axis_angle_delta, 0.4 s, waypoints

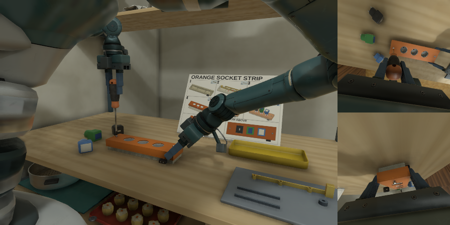R 460 -111 31, 14 67 -73, -98 21 1, 78. L 507 121 211, 1 1 -100, -23 -97 -1, 33. Base. Camera -140 -244 281, 95 25 -20, 25 -97 1

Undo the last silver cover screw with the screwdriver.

right position: 0.0 0.0 0.0; rotation: -0.84 -0.13 0.52 0.1; gripper: 6.8
left position: 0.1 0.0 -0.7; rotation: 0.00 0.00 1.00 35.5; gripper: 0.0
base: 0.0 0.0 0.0
